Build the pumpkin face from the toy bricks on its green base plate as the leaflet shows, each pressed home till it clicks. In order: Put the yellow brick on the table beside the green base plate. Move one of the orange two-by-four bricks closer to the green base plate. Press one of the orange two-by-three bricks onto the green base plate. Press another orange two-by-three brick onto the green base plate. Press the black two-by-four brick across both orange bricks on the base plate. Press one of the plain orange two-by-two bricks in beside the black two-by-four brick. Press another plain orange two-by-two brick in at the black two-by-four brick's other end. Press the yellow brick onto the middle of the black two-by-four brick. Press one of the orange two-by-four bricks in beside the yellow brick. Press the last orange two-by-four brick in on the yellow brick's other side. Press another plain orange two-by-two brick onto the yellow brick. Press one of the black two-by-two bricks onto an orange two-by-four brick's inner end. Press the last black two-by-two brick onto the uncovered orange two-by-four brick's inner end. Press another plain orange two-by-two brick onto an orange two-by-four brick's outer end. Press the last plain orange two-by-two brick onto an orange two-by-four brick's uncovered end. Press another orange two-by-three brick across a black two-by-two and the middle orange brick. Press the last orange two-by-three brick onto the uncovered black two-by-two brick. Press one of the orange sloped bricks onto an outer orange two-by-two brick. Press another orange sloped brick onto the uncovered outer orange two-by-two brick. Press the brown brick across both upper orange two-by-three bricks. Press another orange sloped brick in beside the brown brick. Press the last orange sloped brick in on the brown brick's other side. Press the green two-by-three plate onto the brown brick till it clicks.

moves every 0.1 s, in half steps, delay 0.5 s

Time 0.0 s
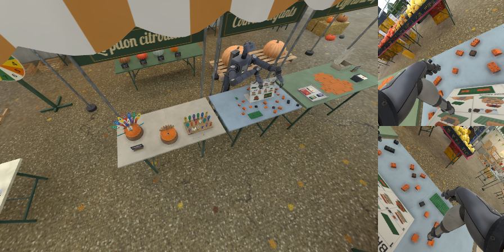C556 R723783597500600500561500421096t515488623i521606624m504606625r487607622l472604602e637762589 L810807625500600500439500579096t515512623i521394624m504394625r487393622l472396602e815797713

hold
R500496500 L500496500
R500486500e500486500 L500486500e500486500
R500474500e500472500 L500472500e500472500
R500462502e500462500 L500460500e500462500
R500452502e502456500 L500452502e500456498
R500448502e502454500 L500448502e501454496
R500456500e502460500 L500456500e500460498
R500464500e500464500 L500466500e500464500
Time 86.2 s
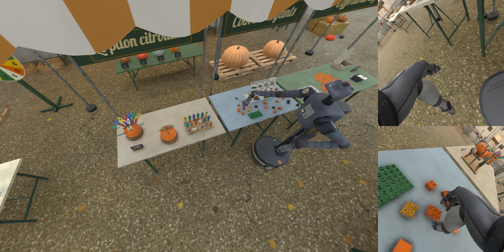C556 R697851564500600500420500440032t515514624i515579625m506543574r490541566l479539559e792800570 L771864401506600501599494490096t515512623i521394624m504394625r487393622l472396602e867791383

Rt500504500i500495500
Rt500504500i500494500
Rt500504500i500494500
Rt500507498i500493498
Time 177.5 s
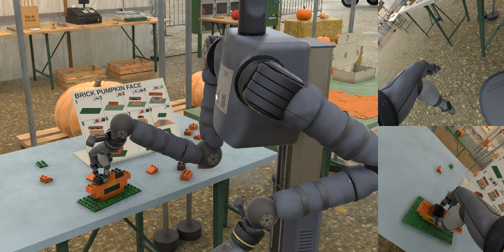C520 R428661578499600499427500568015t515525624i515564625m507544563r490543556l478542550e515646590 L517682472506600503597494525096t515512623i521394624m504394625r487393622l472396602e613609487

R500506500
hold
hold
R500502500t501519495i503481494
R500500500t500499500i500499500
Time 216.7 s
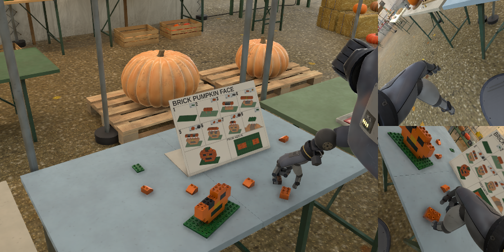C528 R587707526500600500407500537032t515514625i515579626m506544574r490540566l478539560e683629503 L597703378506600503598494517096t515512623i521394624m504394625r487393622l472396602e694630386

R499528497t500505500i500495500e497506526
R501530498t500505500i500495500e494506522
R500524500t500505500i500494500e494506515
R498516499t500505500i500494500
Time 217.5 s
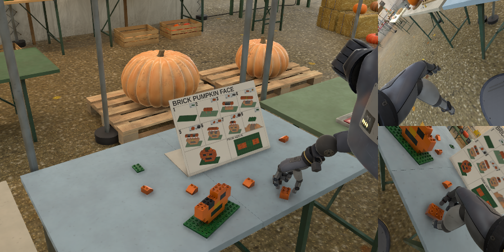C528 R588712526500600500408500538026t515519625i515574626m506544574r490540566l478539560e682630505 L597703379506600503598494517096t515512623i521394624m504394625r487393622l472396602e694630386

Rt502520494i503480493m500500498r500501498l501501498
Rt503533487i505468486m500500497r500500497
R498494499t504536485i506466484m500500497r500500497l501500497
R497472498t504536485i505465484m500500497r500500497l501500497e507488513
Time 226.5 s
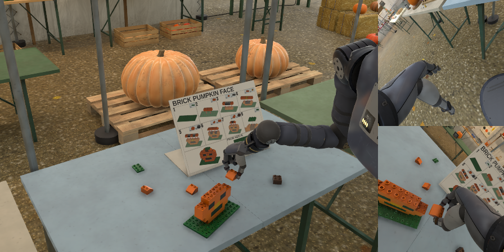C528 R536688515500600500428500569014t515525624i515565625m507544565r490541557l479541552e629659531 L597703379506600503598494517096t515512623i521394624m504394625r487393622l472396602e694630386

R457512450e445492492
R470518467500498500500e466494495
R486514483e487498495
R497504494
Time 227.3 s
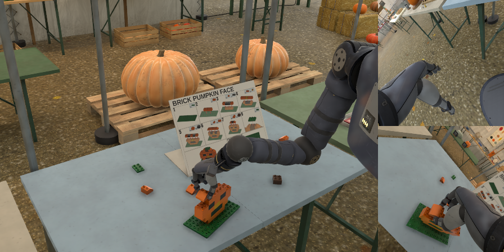C528 R512687486501600501422500563015t515525624i515565625m507545563r490543556l478542551e595664513 L597703379506600503598494517096t515512623i521394624m504394625r487393622l472396602e694630386

R501522503
R501524503
R502522501
R502516501
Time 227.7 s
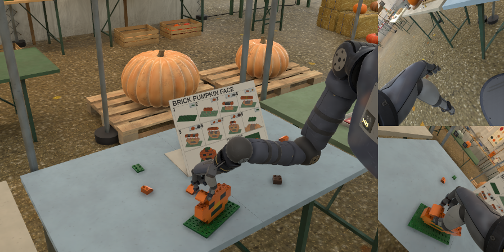C528 R512687486501600501422500563015t515525624i515565625m507545563r490543556l478542551e595664513 L597703379506600503598494517096t515512623i521394624m504394625r487393622l472396602e694630386

R500510500
R500510500
R500512500
R502516501
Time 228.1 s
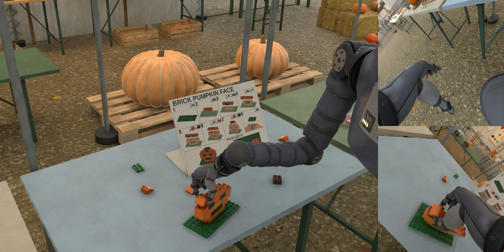C528 R512692486500600499422500563015t515525624i515565625m507545563r490543556l478542551e597664514 L597703379506600503598494517096t515512623i521394624m504394625r487393622l472396602e694630386

R502520501
R500520500
hold
hold
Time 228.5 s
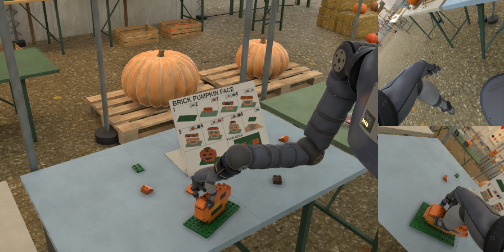C528 R512694486499600499422500563015t515525624i515565625m507545563r490543556l478542551e598665514 L597703379506600503598494517096t515512623i521394624m504394625r487393622l472396602e694630386

R500508500
R500504500
R500502500
hold
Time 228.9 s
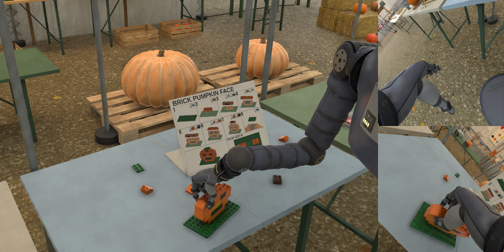C528 R512695486499600499422500563015t515525624i515565625m507545563r490543556l478542551e598665514 L598703379506600503598494517096t515512623i521394624m504394625r487393622l472396602e694630386

hold
Rt501519495i503481494
Rt500499500i500499500
Rt500499500i500501500
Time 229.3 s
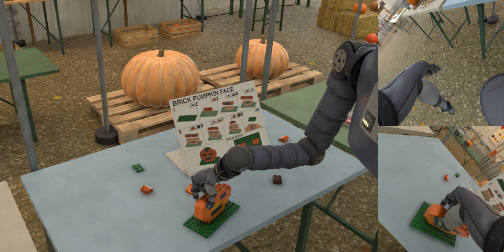C528 R512695486499600499422500563015t515525624i515565625m507545563r490543556l478542551e598665514 L597703379506600503598494517096t515512623i521394624m504394625r487393622l472396602e694630386

Rt500498500i500502500
Rt500497500i500503500
Rt500493500i500507500m500499503r500499502l500499501
Rt500490500i500512500m500499506r500496504l501497503
Rt500493500i500509500m500500506r500499505l501498505
Rt500497500m499500506r500499503
Rm499500505r500500502l500500502
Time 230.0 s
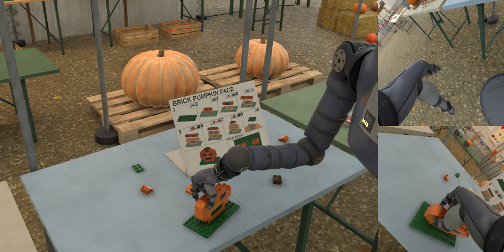C528 R512695486500600499422500563019t515522624i515568626m507545563r490543556l478542551e598665514 L597703379506600503598494517096t515512623i521394624m504394625r487393622l472396602e694630386

Rm500500504r500500502l500501503
Rt500501500r500500502
Rr500500502l501500502
R500498500m500500501r500500502l500500501
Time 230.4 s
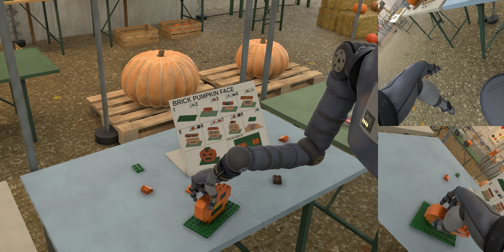C528 R512695486500600499422500563033t515514625i515579626m507544569r490541560l478539555e598665514 L597703379506600503598494517096t515512623i521394624m504394625r487393622l472396602e694630386

R499482502r500500502l500500501
R499458502r500500502l500500501
R481450517
R449460545l501499501e453486522
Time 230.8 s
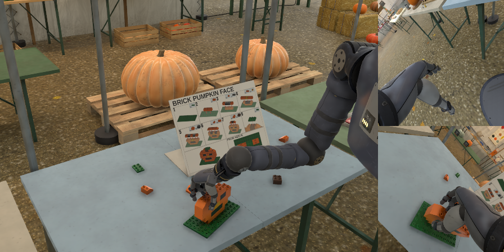C528 R512695486500600499422500563033t515514625i515579626m506544574r490541563l478540558e598665514 L597703379506600503598494517096t515512623i521394624m504394625r487393622l472396602e694630386

R424488570501498498500
R410520583
R405542587
R405550587
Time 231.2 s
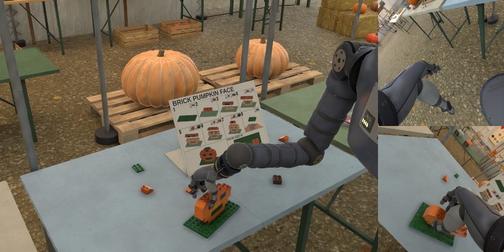C528 R512691487500600499422500563032t515514625i515579626m506544574r490541565l478540559e597665514 L597703379506600503598494517096t515512623i521394624m504394625r487393622l472396602e694630386

R407550583
R408550582
R413546577
R425542568
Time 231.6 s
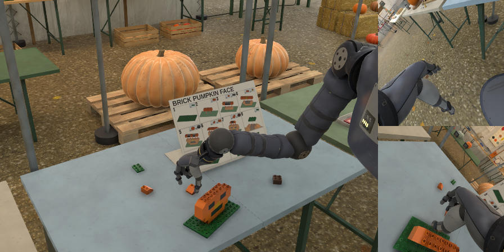C528 R497688499500600500421501562032t515514625i515579626m506544574r490541566l479539560e587661519 L597703379506600503598494517096t515512623i521394624m504394625r487393622l472396602e694630386

R443538553
R459538537
R477528521
R491514509
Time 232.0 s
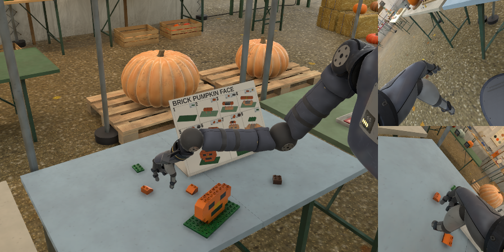C528 R478698517501600499421501562032t515514625i515579626m506544574r490541566l479539560e575655521 L597703379506600503598494517096t515512623i521394624m504394625r487393622l472396602e694630386

hold
R501502498502500501500
hold
hold
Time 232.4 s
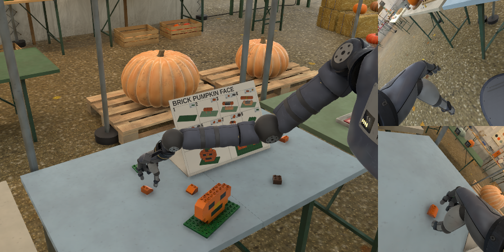C528 R464707529501600499422501562032t515514625i515579626m506544574r490541566l479539560e563647520 L597703379506600503598494517096t515512623i521394624m504394625r487393622l472396602e694630386

R503516499t500505500i500495500
R503528499500498500500
R503532499t500505500i500494500
R500524500t500504500i500493500
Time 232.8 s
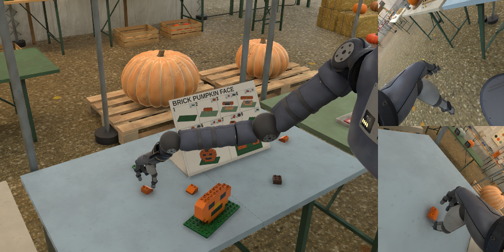C528 R463708530500600500422500562032t515514625i515579626m506544574r490541566l479539560e562647520 L597703379506600503598494517096t515512623i521394624m504394625r487393622l472396602e694630386

R500516500t500504500i500493500
R498506499t500504500i500493500
R500502500t500505500i500493500
R500500500t500505500i501493500
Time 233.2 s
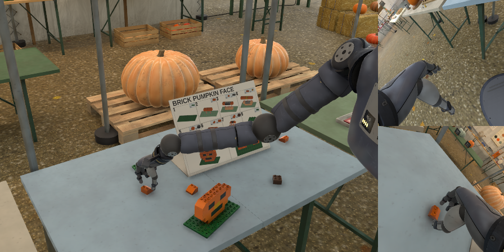C528 R463712530500600500421500561026t515518625i515575626m506544574r490541566l479539560e562647519 L597703379506600503598494517096t515512623i521394624m504394625r487393622l472396602e694630386

Rt500507499i501491498l500500499
Rt502521494i504479492m500500497r500500498l500500498
Rt503534487i506468485r500500497l501500497
R500496500t504537485i506466483m500500497r500500497
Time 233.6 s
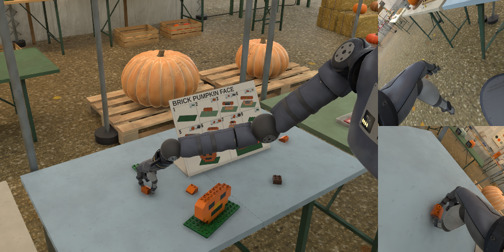C528 R463715530500600500421500561019t515522625i515568626m506544574r490541566l479539560e561647518 L597703379506600503598494517096t515512623i521394624m504394625r487393622l472396602e694630386

R504474497t504538485i506465483m500500497r500500497l501500497
R513450498t504537485m500500497r500500497
R540442490m500500497r500500497l500500498e548524534
R568444481m500500497r500500497l500500498
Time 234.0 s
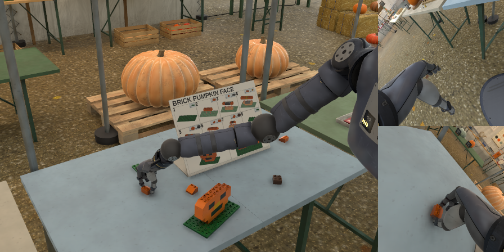C528 R463715530500600500421500561015t515524625i516565626m506544573r490541565l479539558e561647518 L597703379506600503598494517096t515512623i521394624m504394625r487393622l472396602e694630386

R594452472
R606456470m500500497r500501497l500501498
R613458467501502498500
R613458467m500500497
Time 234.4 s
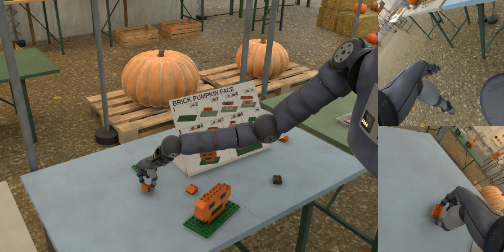C528 R465708529500600500421500561015t515525625i516564625m507544569r490540561l479539555e567650522 L597703379506600503598494517096t515512623i521394624m504394625r487393622l472396602e694630386

R613458467m500501498r499501499l500501499e582516521
R613460467e578510521
R607462468e575508514
R602464470m500500499r500502499l500501499e569504509
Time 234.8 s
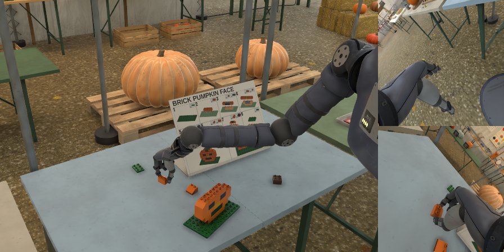C528 R485698523499600500421499561014t515525624i516565625m507544566r490541558l479540553e586657529 L597703379506600503598494517096t515512623i521394624m504394625r487393622l472396602e694630386

R591474473499502497500e563502506
R580486476e557500505
R559504480
R539516488
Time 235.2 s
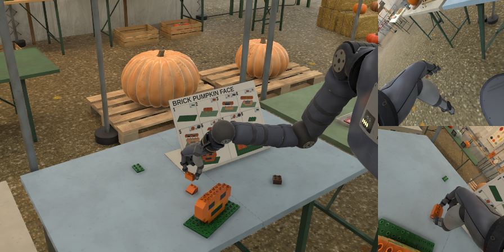C528 R509689516499600501421499562015t515525624i516565625m507545563r490542556l478541552e603660533 L597703379506600503598494517096t515512623i521394624m504394625r487393622l472396602e694630386

R520514493
hold
hold
hold
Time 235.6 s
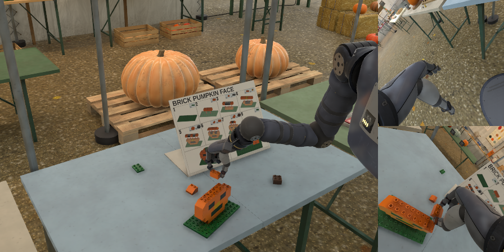C528 R526684512500600500422500562015t515525624i516565625m507545562r490543556l478542551e613660534 L597703379506600503598494517096t515512623i521394624m504394625r487393622l472396602e694630386

R500510504497500501500
R502522508496502500500
R503528506497502501500
R500526500
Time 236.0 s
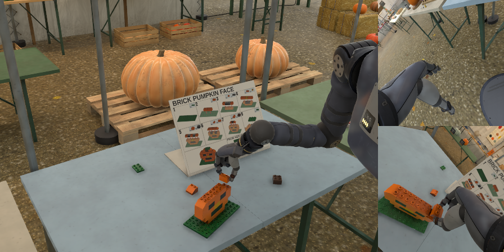C528 R531687510500600500422500562015t515525624i516565625m507545562r490543556l478542551e618660533 L597703379506600503598494517096t515512623i521394624m504394625r487393622l472396602e694630386

R499520497
R499514497
R499510497
R500510500
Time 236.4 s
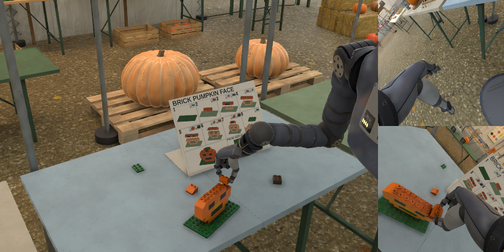C528 R531690511501600498422501563015t515525624i516565625m507545562r490543556l478542551e620660534 L597703379506600503598494517096t515512623i521394624m504394625r487393622l472396602e694630386

R500514500
R500518500
R500520500
R500518500t505537485
